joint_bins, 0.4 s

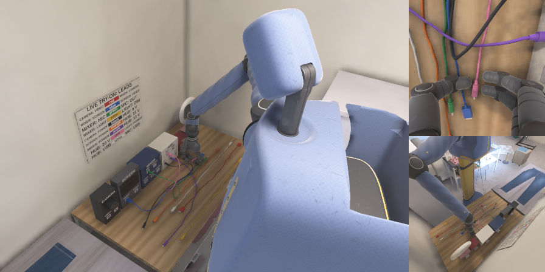R joints 71 79 -118 89 -44 -4 119, 486 -754 2, -1 -1 -100, 94 -33 0, 19, tips 0 -21 158, 15 19 159, -15 20 160. Torso joints 913. Base. Camera 96 514 1234, 19 -76 -61, -96 -28 4

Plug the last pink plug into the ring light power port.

128 128 128 128 128 128 128 13 128 129 129 128 126 128 128 125 128 128 128 128 128
